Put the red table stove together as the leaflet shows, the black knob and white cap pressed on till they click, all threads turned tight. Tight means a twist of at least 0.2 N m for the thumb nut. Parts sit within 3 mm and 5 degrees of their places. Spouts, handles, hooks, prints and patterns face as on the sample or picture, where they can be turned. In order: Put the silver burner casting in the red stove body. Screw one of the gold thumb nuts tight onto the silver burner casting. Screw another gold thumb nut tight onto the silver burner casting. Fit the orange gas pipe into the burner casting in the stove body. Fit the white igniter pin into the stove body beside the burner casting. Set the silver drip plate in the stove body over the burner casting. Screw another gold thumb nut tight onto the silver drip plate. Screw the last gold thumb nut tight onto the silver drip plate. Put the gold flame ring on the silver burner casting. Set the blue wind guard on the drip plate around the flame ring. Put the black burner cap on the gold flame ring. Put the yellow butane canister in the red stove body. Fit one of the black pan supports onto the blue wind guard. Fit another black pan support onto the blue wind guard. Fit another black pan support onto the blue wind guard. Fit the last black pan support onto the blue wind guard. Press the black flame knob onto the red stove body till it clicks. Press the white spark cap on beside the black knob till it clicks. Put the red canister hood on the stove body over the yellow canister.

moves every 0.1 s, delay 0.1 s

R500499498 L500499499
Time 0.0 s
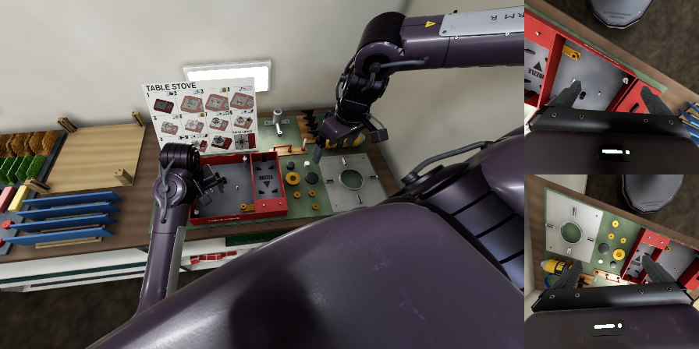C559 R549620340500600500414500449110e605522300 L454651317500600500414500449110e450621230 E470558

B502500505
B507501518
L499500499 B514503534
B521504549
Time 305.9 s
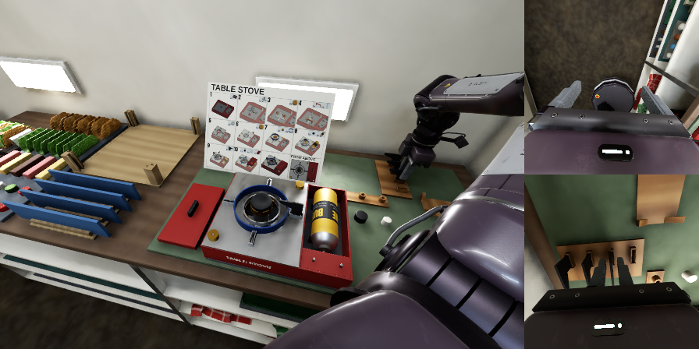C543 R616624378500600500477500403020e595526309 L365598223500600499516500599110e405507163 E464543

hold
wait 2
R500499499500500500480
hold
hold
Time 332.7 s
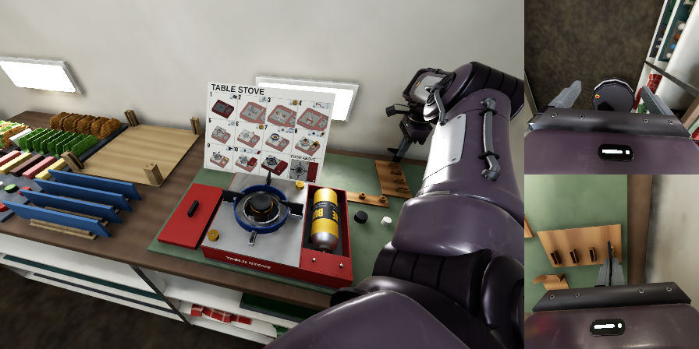C543 R621618399500600500522500597003e579536327 L365598223500600499516501599110e405507163 E464543

R492478493500503500500
R481480487500507500500
R470482479500511500500e508471481
R462484473500514500500
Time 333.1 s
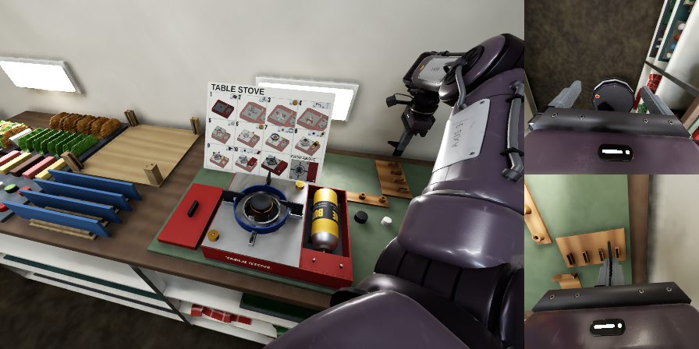C543 R615608395500600500530499595003e579528323 L365598223500600499516501599110e405507162 E464543

R458486469499515501500
R456487468499515501500
R454487468500516500500
R454487468500517500500e513486472
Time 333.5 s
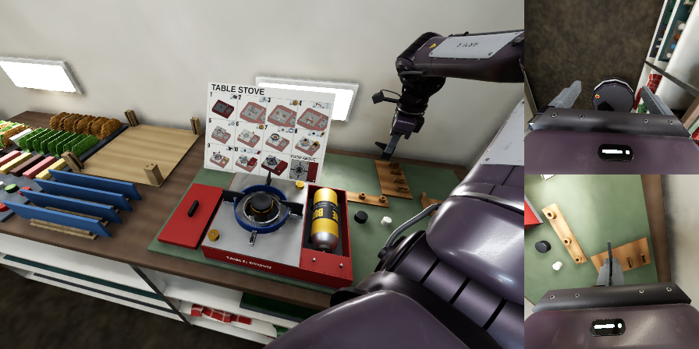C543 R597603383500600500551500586003e588517310 L365598223500600499516500599110e405507163 E464543

R454486468499517500500e504483476
R453487468499516501500e501484479
R453487468500516501500e503489481
R454487468500517501500e500488483
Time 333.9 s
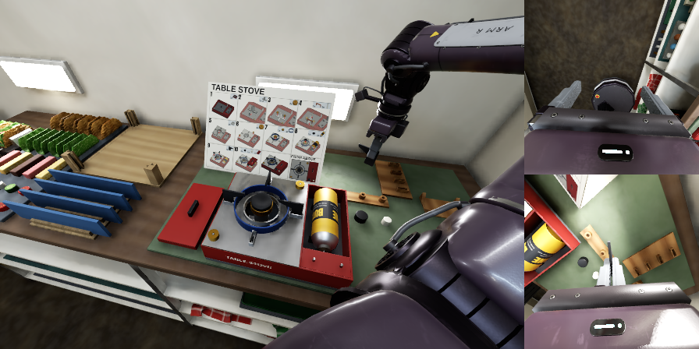C543 R577597369500600500570500571003e593510298 L365598223500600499516501599110e406507163 E464543

R454487468500517501500e498490487
R453488468499517501500
R453489469499517501500
R454490469500517501500e494492496
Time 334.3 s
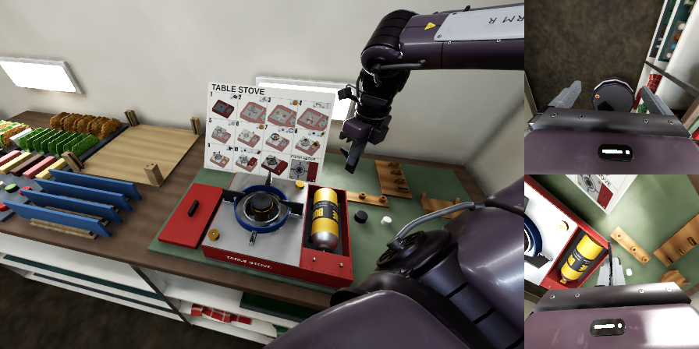C543 R557591356500600500586500551003e594507291 L365598223500600500516500599110e406507163 E464543

R454492468500516501500e491490498
R453494467499516501500
R452496468499517501500
R453498468499517501500
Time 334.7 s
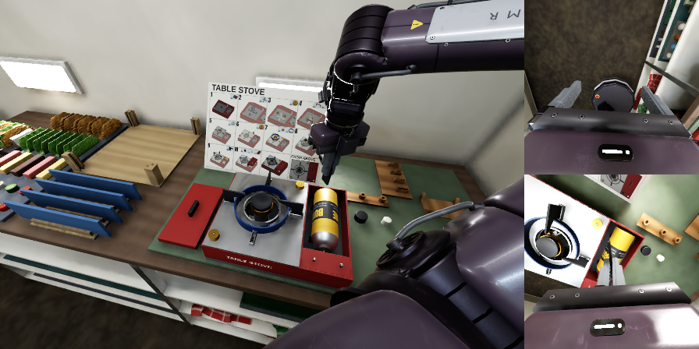C543 R537588342500600501596500528003e592505291 L365598223500600500516500599110e406507163 E464543

R453499468499516501500
R452501468499516501500e480496521
R452502467499517501500e475493521
R453503468499517501500e470494523
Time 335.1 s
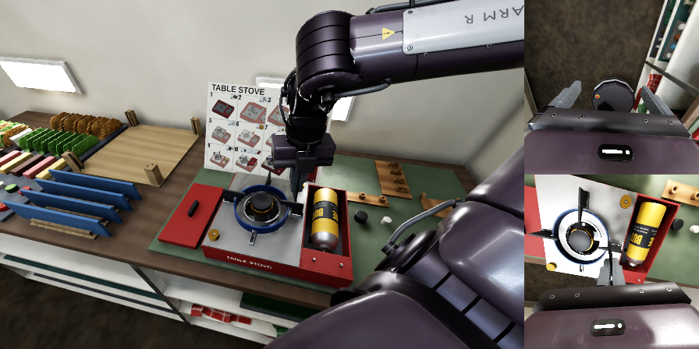C543 R516589328501600501600499503003e586503298 L365598223500600500516500599110e406507163 E464543

R454504468499516501500e467497526
R460511472499514501500e467502529
R468519478499511501500e469508530
R481523486498506501500e478514527
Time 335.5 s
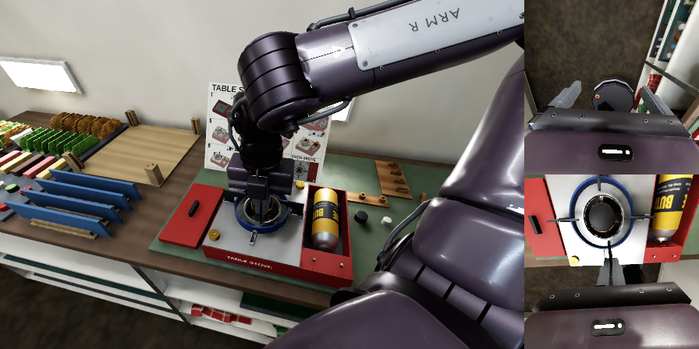C543 R498592316501600501598499480003e573502308 L365598223500600500516500599110e406507163 E464543

R493523494e487513520
R499515498499501501500
hold
hold
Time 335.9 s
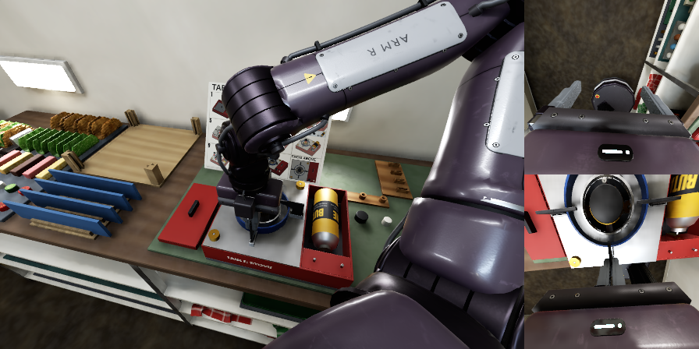C543 R494600313501600499597499476003e566506316 L365598223500600500516500599110e406507163 E464543

hold
hold
hold
R502500501
hold
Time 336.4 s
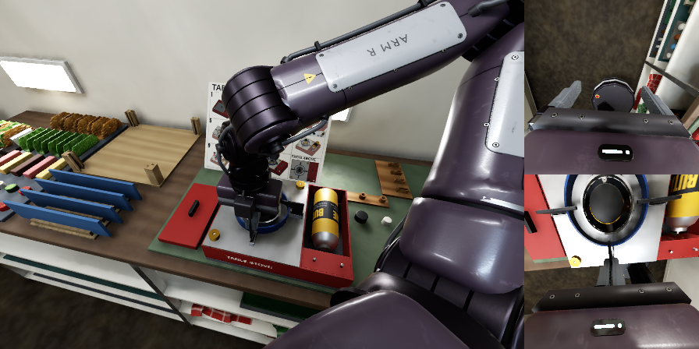C543 R494600314500600499597499476003e566506316 L365598223500600500516500599110e406507163 E464543

hold
R502499500
hold
hold
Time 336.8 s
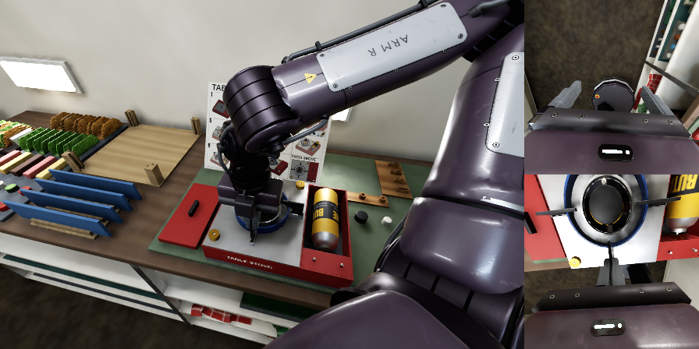C543 R495600314500600499597499476003e566506316 L365598223500600500516500599110e406507163 E464543

R501501500
R501503500
R501505500501499501500
R501505499
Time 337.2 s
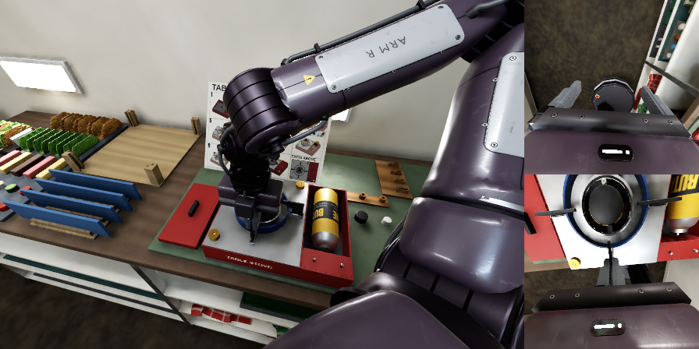C543 R495601314500600499597499477003e566506316 L365598223500600500516500599110e406507163 E464543

R502505499
R502505499
R501505500
R501505500
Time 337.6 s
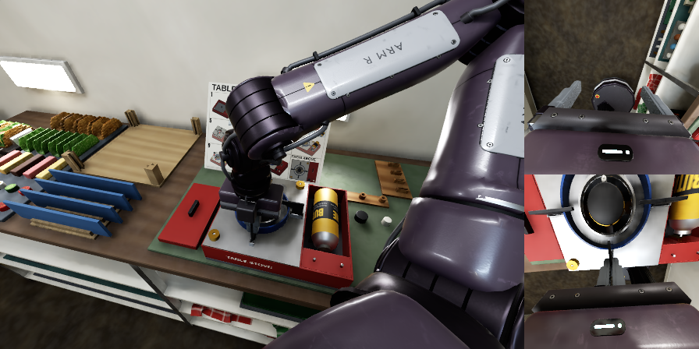C543 R495604314500600500597500477003e566507317 L365598223500600500516500599110e406507163 E464543

R501505500
R501505499
R501505500e497504505
R502505500e498507507
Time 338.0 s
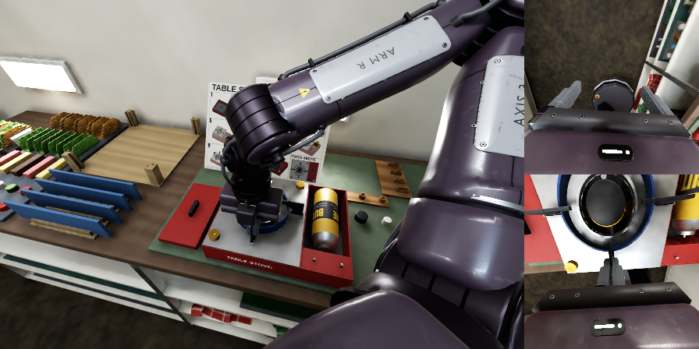C543 R495606314500600500597500477003e565507318 L365598223500600500516500599110e406507163 E464543

R502503500e498505504
Re498502501
hold
hold
R501500500
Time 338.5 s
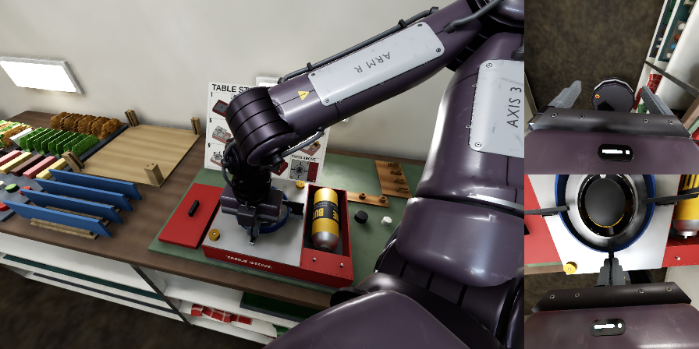C543 R495607314500600500597500477003e565509320 L365598223500600500516500599110e406507163 E464543

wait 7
R501500500500500500513
hold
hold
hold
hold
hold
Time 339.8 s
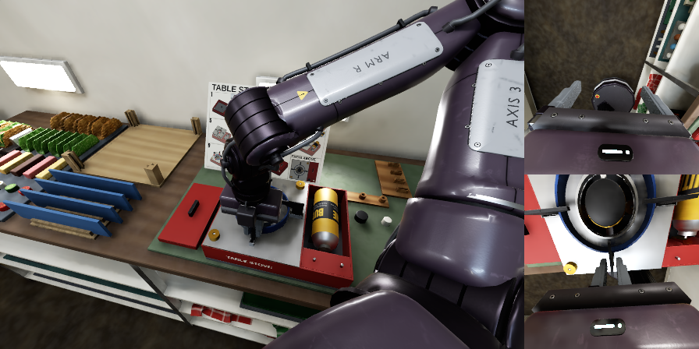C543 R495607314500600500597500477016e565509320 L365598223500600500516500599110e406507163 E464543

R502499499
R501493499
R501485499
R501478500
R502473501
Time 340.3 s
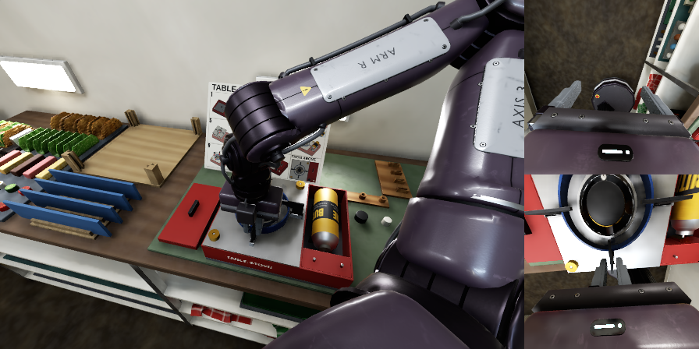C543 R495604314500600500597500477016e566508318 L365598223500600500516500599110e406507163 E464543

R508473504
R515476510
R525486518
R535497526e526504486
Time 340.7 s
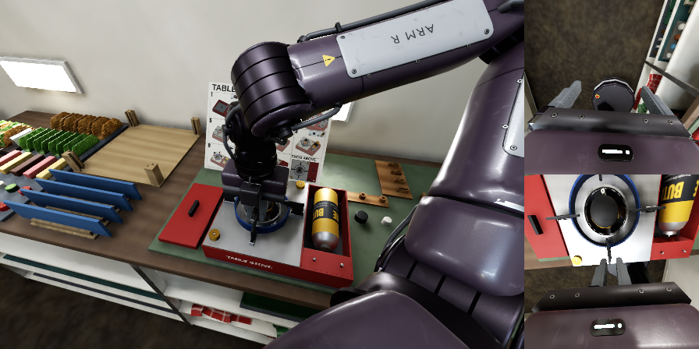C543 R498593316500600500597500477016e572507314 L365598223500600500516500599110e406507163 E464543

R540502530e525498478
R540502531e522497477
R541503531e517497479
R541503531e514499482
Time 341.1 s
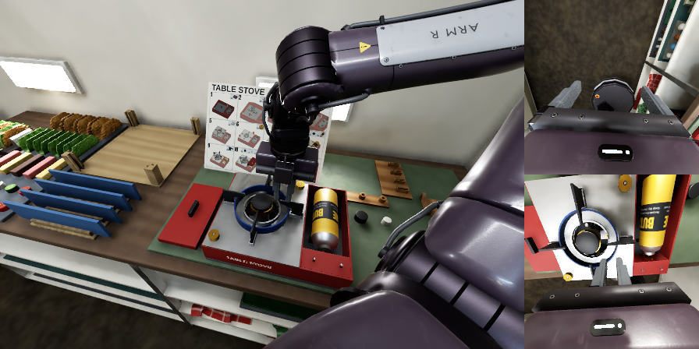C543 R513593329499600499597500477016e584508306 L365598223500600500516500599110e406507163 E464543

R541503531e508495483
R541503532e504493485
R541503531
R539503529501500499500
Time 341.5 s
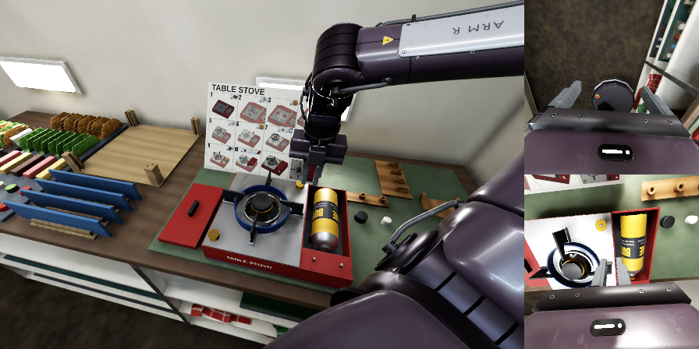C543 R531594343499600499597501477016e589507298 L365598223500600500516500599110e406507163 E464543

R532502523
R522501516
R512500508
hold
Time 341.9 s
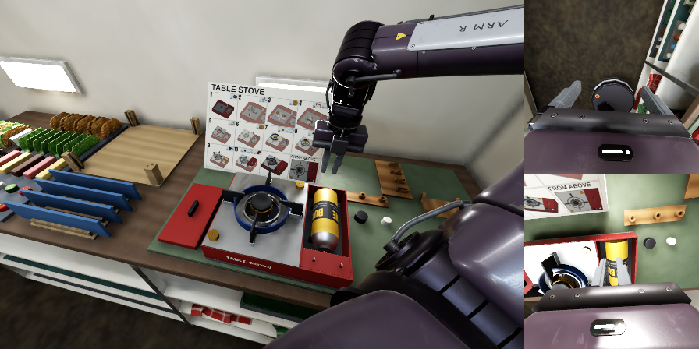C543 R544595353500600499597500477016e591507296 L365598223500600500516500599110e405507163 E464543

R501500500
hold
hold
hold
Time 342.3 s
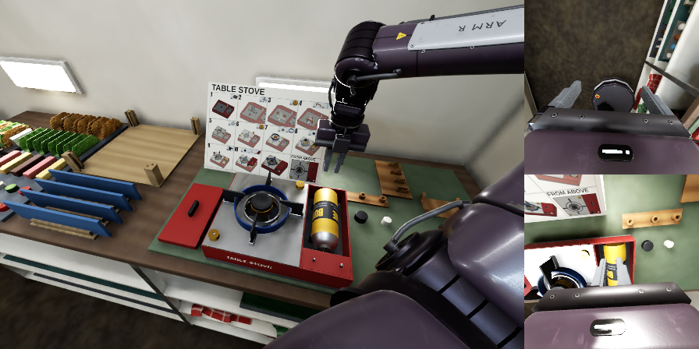C543 R545595354500600500597500477016e591507296 L365598223500600500516500599110e406507163 E464543

R500499498
hold
hold
hold
B501502499
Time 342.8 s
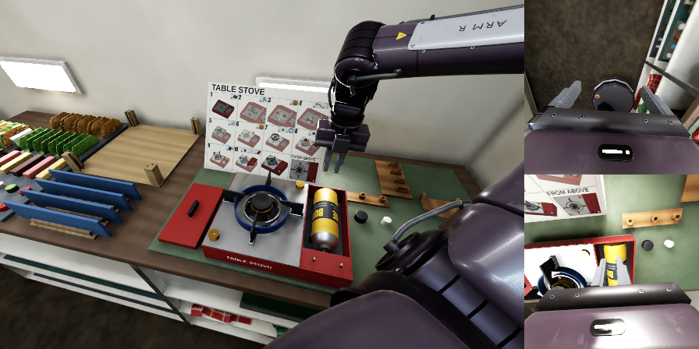C543 R545595354500600500597500477016e591507296 L365598223500600500516500599110e406507163 E464543

B503508495
B507517488
B511528480
B515537474
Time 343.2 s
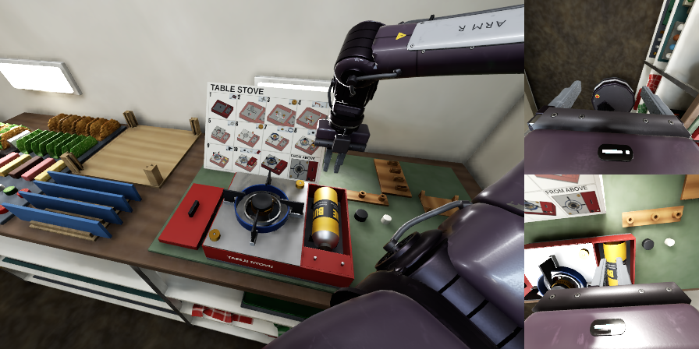C543 R545596354500600500597500477016e589507295 L364598223500600499516501599110e403507163 E464543

B518545469
B521551464
B524556461
B525559459
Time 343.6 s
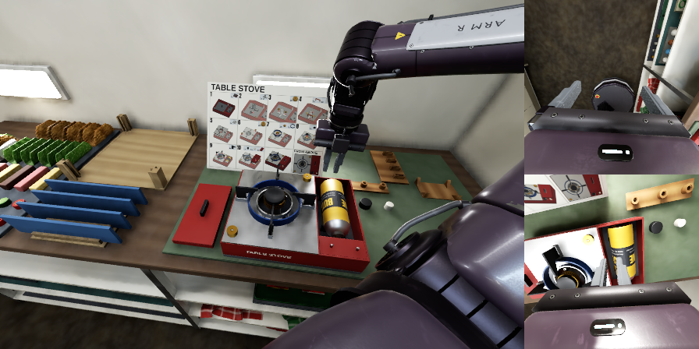C543 R544595354500600500597500477016e590507297 L364598223500600500515500599110e405507163 E464543

B526560457
B526559457
B524557460
B522553463
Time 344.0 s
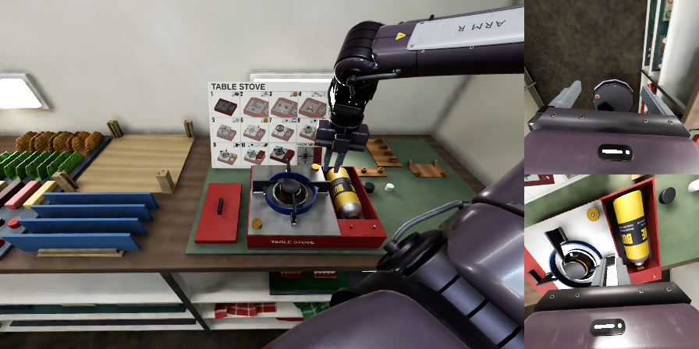C543 R545595354500600500597500477016e591507297 L365598223500600500516500599110e406507164 E464543

B520547466
B517541471
B513533477
B509523484
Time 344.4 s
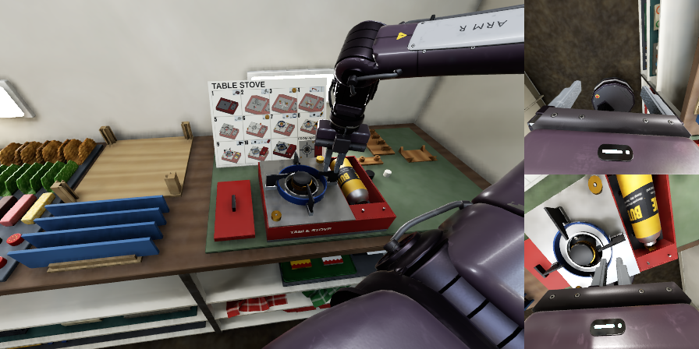C543 R545595354500600500597500477016e592507297 L365598223500600500516500599110e406507163 E464543

B505513491
hold
hold
hold
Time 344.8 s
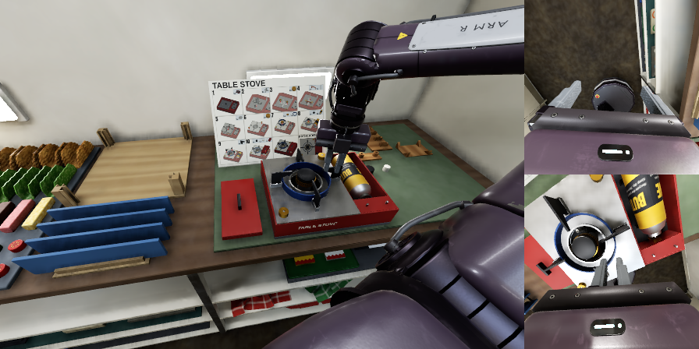C543 R546595354500600500597500477016e592507296 L365598223500600500516500599110e407507163 E464543

hold
hold
hold
hold
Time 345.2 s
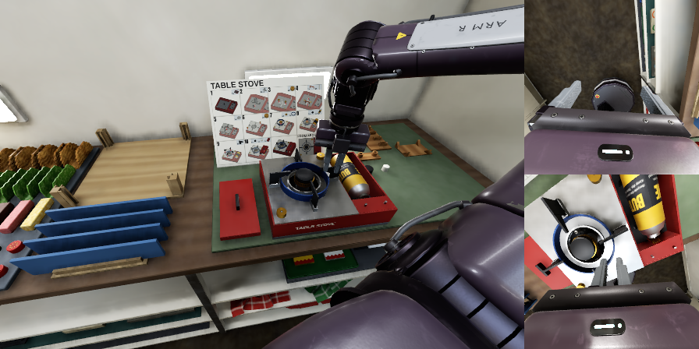C543 R545595354500600500597500477016e591507296 L365598223500600500516500599110e405507163 E464543

hold
R508501504500503500500
R516503511500508500500
R526505519500513500500
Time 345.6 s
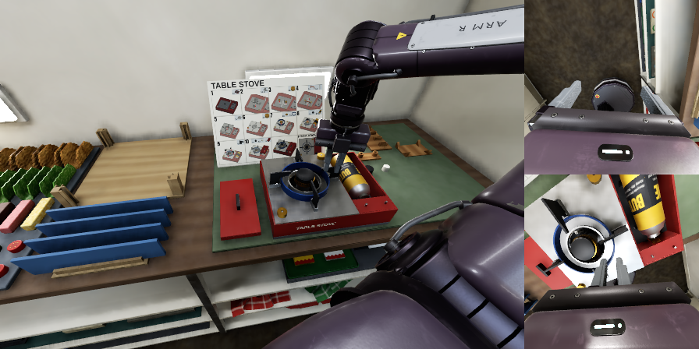C543 R546595354500600500597500476016e591507297 L365598223500600500516500599110e406507163 E464543

R534506526500518500536
R540507530500520500500
R542508531501521500500
R542508531501522500500
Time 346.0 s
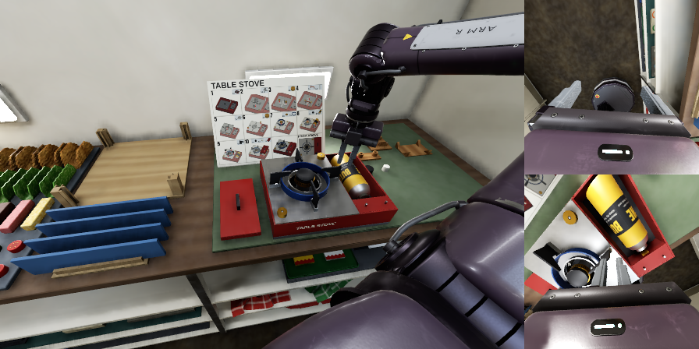C543 R557598364500600499590500456016e591510300 L365598223500600500516500599110e406507163 E464543

R542507531500522500500
R542507531500521500500
R541508531501521499500
R540512530501521499500
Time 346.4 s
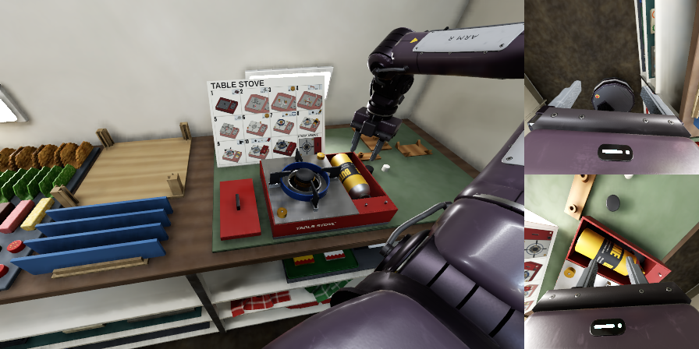C543 R578602380499600499567500426052e589515307 L365598223500600500516500599110e405507163 E464543

R536517527501519500500
R528526520501514500500
R518532513500509500500
R509530506500505500500
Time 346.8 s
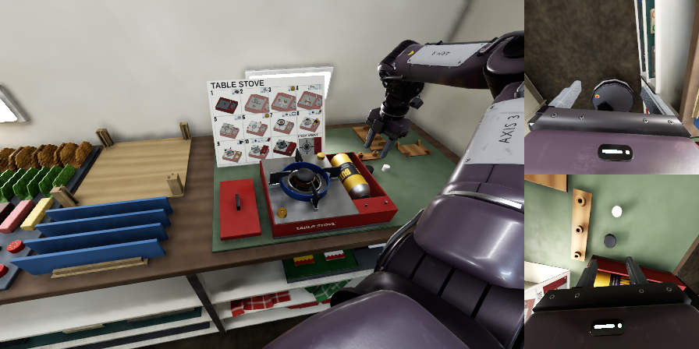C543 R594610391500600500544500410052e585523317 L365598223500600500516500599110e405507163 E464543

R502522502501502499500
R499511499
R499502498501500500500
hold
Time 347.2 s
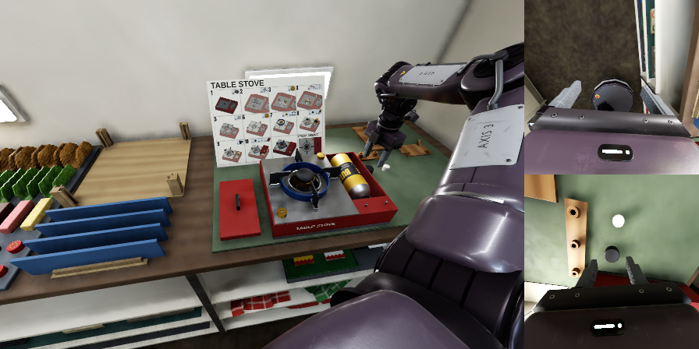C543 R596621393500600500540500408052e585529320 L365598223500600499516500599110e405507162 E464543

hold
hold
R500499499
R500503499
R500509498
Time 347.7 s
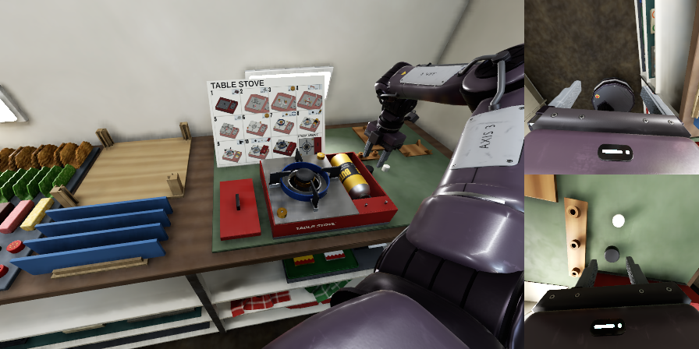C543 R596621393500600500540500408052e585529320 L365598223500600500516500599110e405507163 E464543

R500515498
R500519499
R500519498
R500515498
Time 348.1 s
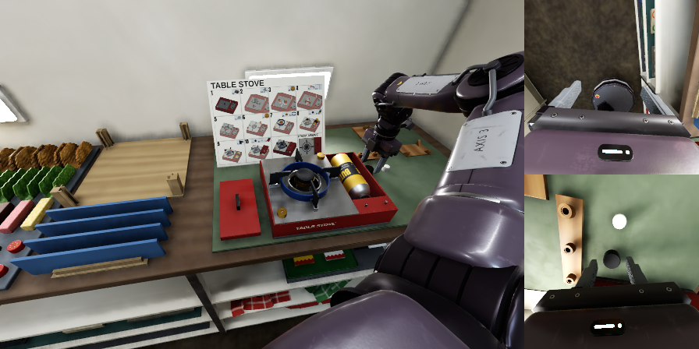C543 R596627393500600500540500408052e586532321 L365598223500600500516500599110e405507163 E464543

R500508499
hold
R500499498500500500500
R500499498
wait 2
